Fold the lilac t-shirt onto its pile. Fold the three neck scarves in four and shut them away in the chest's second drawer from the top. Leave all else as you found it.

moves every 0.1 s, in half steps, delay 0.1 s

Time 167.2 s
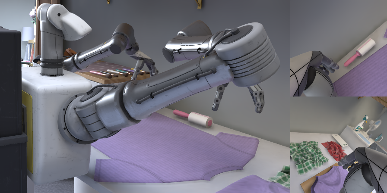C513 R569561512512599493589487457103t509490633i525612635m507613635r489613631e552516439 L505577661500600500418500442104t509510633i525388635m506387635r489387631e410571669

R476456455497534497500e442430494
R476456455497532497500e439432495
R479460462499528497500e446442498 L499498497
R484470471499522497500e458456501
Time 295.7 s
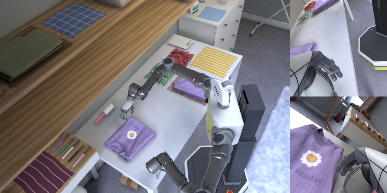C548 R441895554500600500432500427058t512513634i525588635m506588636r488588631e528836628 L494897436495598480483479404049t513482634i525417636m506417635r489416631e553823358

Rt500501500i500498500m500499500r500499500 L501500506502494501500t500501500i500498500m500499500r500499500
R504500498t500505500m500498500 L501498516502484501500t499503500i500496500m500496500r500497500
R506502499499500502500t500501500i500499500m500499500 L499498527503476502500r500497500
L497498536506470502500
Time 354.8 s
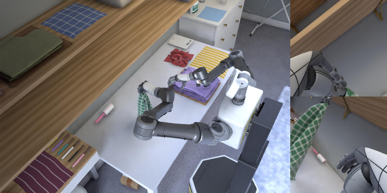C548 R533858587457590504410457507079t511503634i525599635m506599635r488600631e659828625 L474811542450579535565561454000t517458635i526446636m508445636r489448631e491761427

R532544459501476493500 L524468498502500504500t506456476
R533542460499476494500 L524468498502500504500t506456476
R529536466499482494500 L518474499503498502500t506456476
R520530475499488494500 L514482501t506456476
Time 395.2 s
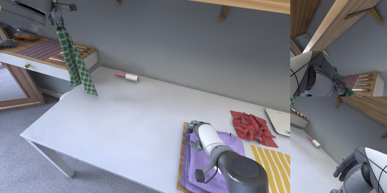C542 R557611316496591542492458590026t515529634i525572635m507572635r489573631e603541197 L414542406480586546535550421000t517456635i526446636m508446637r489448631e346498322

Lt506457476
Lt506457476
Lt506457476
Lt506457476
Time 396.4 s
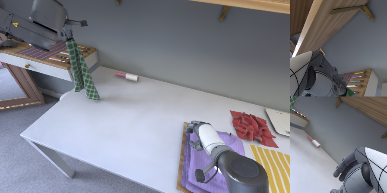C542 R557611316496591542492458591026t515529634i525572635m507572635r489573631e603541197 L422555405480587546534550420000t517456635i526446636m508446637r489448631e353501329

L544546486496504498500t506457476e579534556
L543546489497504500500t506457476e579534552
L543546489496504498500t506457476
L544546486496504498500t506457476
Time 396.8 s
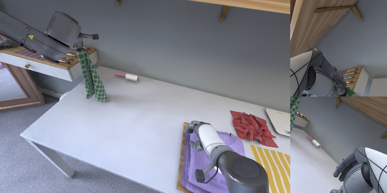C542 R558611316496591542492458590026t515529634i525572635m507572635r489573631e603541197 L432565402483588545532548418000t517456635i526446636m508446637r489448631e362503335

L544546486496504498500t506457476
L544546486496504498500t506457476
L544548486496504498500t506457476e577540539
L544548486496504498500t506457476
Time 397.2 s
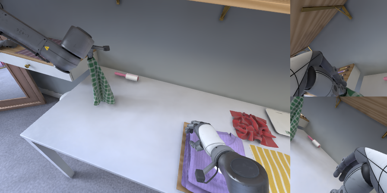C542 R558611316496591542492458590026t515529634i525572635m507572635r489573631e603541197 L442574400485589543530545416000t517456635i526446636m508445637r489448631e371508341

L546546485496504498500t506457476
L544546486496506498500t506457476
L542548487494508499500t506457476
L541550488493510500500t506457476e563548524
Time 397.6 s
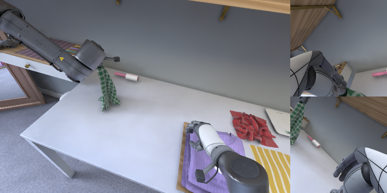C542 R558611316496591542492458590026t515529634i525572635m507572635r489573631e603541197 L453584398488590541527543414000t517456635i526446636m508445637r489448631e381513345

L541548488492512499500t506457476e558546520
L542548487492512499500t506457476e551552520
L541548488493512497500t506457476e553552519
L541548488493514497500t506457476
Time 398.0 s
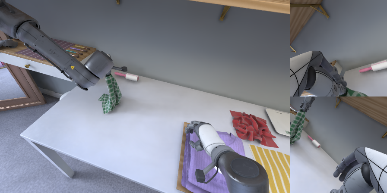C542 R558611316496591542492458590026t515529634i525572635m507572635r489573631e603541197 L463595396491593536520538409000t517456635i526446636m508445637r489448631e388518348

L540550487492514499500t506457476
L541550485492514499500t506457476
L541548488492512499500t506457476
L541548488492512499500t506457476e550550508
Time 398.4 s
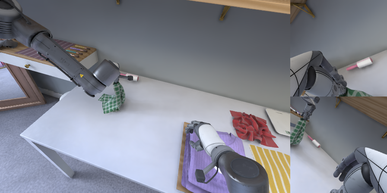C542 R558611316496591542492458590026t515529634i525572635m507572635r489573631e603541197 L473606394495595532510532406000t517456635i526446636m508445637r489448631e395525350

L541548488492514499500t506457476e549550507
L541548488493514497500t506457476e551556506
L542550487493514497500t506457476
L541550488492514499500t506457476
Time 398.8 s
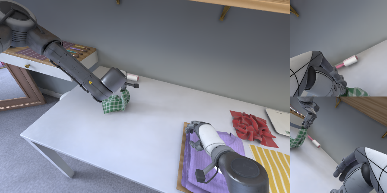C542 R558611316496591542492458590026t515529634i525572635m507572635r489573631e603541197 L483616392499596526501526404000t517456635i526445636m508445637r489448631e401531351

L539548489492512499500t506457475
L541548488492512499500t506457475
L542548487491514501500t506457475e553556499
L542546487491516501500t506457476e558550495
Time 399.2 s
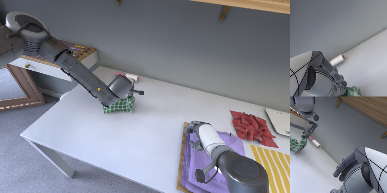C542 R558611316496591542492458590026t515529634i525572635m507572635r489573631e603541197 L493627390501598520492520402000t517456635i526445636m508445637r489448631e408539351

L542546487491516501500t506457476
L541548488491514501500t506457476
L541548488491514501500t506457475
L541548488491514501500t506457476
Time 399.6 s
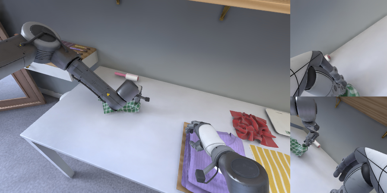C542 R558611316496591542492458590026t515529634i525572635m507572635r489573631e603541197 L503637388501599513480513403000t517456635i526445636m508445637r489448631e415545351

L541548488491514501500t506457476
L542546487492516503500t506457476e567558477
L541548485492516503500t506457476e572560473
L540548484491514501500t506457476e570564470
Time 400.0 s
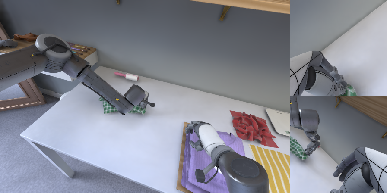C542 R558611316496591542492458590026t515529634i525572635m507572635r489573631e603541197 L513647386501600506469506405000t517456635i526445636m508445637r489448631e424552348

L534546483491514501500t506457476
L526536484492512503500t506457476
L516526484494508502500t506457476
L504514485t506457476
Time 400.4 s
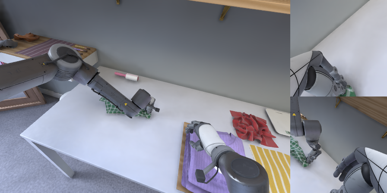C542 R558611316496591542492458590026t515529634i525572635m507572635r489573631e603541197 L522656384499600500459500409000t517456635i526445636m508445637r489448631e432558345

Lt506457476
Lt506457476
Lt506457476
L494508477t506458476
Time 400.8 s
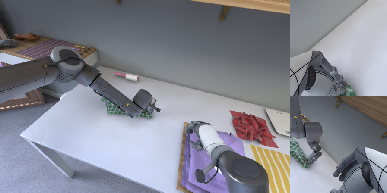C542 R558611316496591542492458590026t515529634i525572635m507572635r489573631e603541197 L524657385500600500459500409000t517456635i526445636m508445637r489448631e432559345

Lt504469484i495517492m498508494r500495501
Lt499495496i499495500m499490499r500484502
Lt497518499i500482500m500476501r500480501
Lt496522500i502480499m499480500r500479500
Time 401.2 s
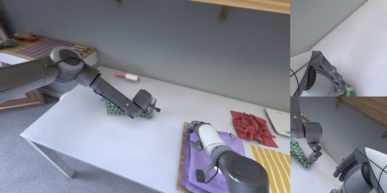C542 R558611316496591542492458590026t515529634i525572635m507572635r489573631e603541197 L524657385500600500459500409000t518455633i524440636m507440635r488438632e432559345

Lt496521501i501482499m499487499r500488499
Lt499508500i500493499
Lm500499500
hold
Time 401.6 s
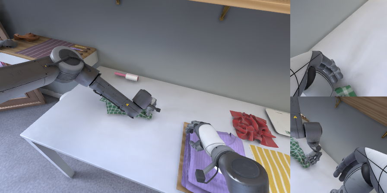C542 R558611316496591542492458590026t515529634i525572635m507572635r489573631e603541197 L524657385500600500459500409039t514477634i525422635m506422635r488422632e432559345

hold
hold
L495506479
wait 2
L492506479
hold
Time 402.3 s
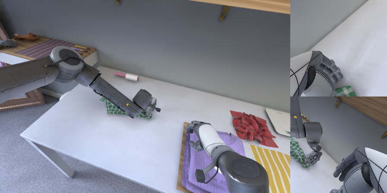C542 R558611316496591542492458590026t515529634i525572635m507572635r489573631e603541197 L524657385500600500459500409039t514477634i525422635m507422636r488422631e432559345

hold
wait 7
L493488480
L490466483
L488446484
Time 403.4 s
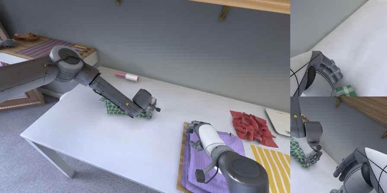C542 R558611316496591542492458590026t515529634i525572635m507572635r489573631e603541197 L524655385500600500459500409038t514477634i525422635m507422636r488422631e432557345

L484434487e515470497
L459442490500504503500
L434462490501508502500
L418476492500510500500
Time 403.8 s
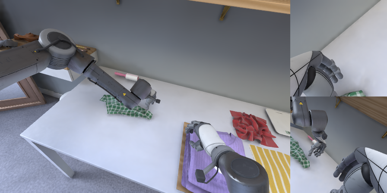C542 R558611316496591542492458590026t515529634i525572635m507572635r489573631e603541197 L520640385501600501458501409038t514477634i525422635m507422636r488422631e426545348

L412480494498510501500e447496511
L412482497500510503500e447494508
L413480498501508502500e447498505
L411482499501508502500e448498503
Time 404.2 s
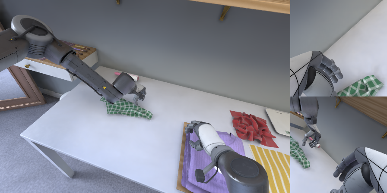C542 R557611316496591542492458590026t515529634i525572635m507572635r489573631e603541197 L503634385502600503451503413038t514477634i525422635m507422636r488422631e407539352

L410482501501510502500e446494499
L410482501501510502500
L410482501500508500500
L410490498498506501500
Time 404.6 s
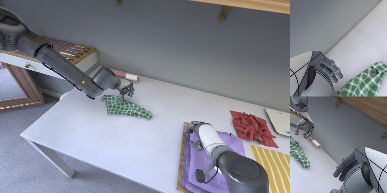C542 R558611316496591542492458590026t515529634i525572635m507572635r489573631e603541197 L485628386503600505445506416038t514477634i525422635m507422636r488422631e387534351

L409500496500506503500e460502492
L409504496498506501500
L409506496498506501500
L408508494498506501500
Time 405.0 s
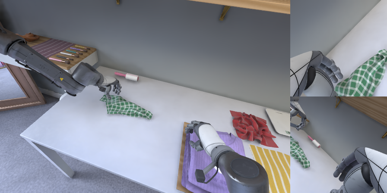C542 R558611316496591542492458590026t515529634i525572635m507572635r489573631e603541197 L466625386504600505441507419038t514477634i525422635m507422636r488422631e368531346

L408508494497504502500e469502488
L409506496497504502500e477496489
L413508495498506501500e480500490
L428508495
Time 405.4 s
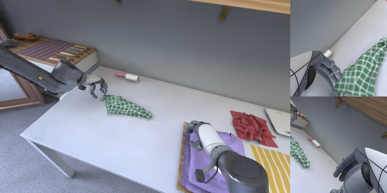C542 R557611316496591542492458590026t515529634i525572635m507572635r489573631e603541197 L446625386504600504438506421038t514477634i525422635m507422636r488422631e351530338

L448506495498502501500
L472506495
hold
hold
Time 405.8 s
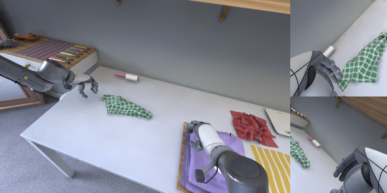C542 R557611316496591542492458590026t515529634i525572635m507572635r489573631e603541197 L435626386504600504437506423038t514477634i525422635m507422636r488422631e342529332

hold
L503512498500504503500t500499500m500503499r500502500
L513520501500506503500t501496500i500504500m500506499r500505500
L525528507498508501500r500505500
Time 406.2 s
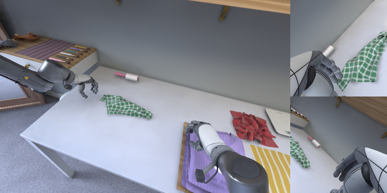C542 R557611316496591542492458590026t515529634i525572635m507572635r489573631e603541197 L436626386503600504436505424038t514477634i525422635m507423636r488422631e343529333

L531534510498512501500t501496500i500504500m500504500r500505500
L534534510498512501500t500497500i500504500
L534534510498512501500t500497500
L531536510500512503500i500501500
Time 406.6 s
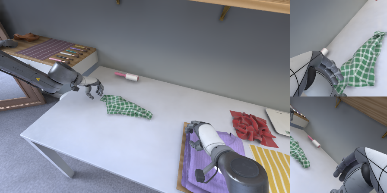C542 R557611316496591542492458591026t515529634i525572635m507572635r489573631e603541197 L443632389503600503430504429028t515472634i525427635m507429635r488429631e350533338

L531536510500512503500t501489497i499505499m500504499
L533536508497512502500t500499500i500501500m500500501
L533538508497512502500t500495500i500503500m500501500
L531536510498512501500t499505502i501498501m500498501
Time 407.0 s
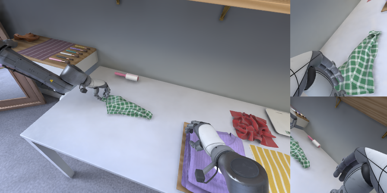C542 R557611316497591542492458590026t515529634i525572635m507572635r489573631e603541197 L451639393501600501423502436017t516465632i524432635m507431635r488429631e359537343

L531536510498512501500m500499500
L530538508497512502500
L529540506497512502500t500501500i500499500
L523546505
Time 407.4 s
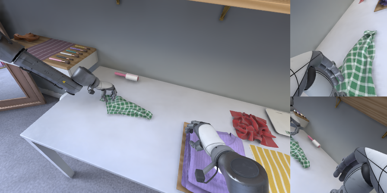C542 R557611316497591542492458590026t515529634i525572635m507572635r489573631e603541197 L459646396500600500417500444024t515469634i525430635m507429635r488429631e369540347

L515552504
L511554505
L510552503
L504546495498500501500
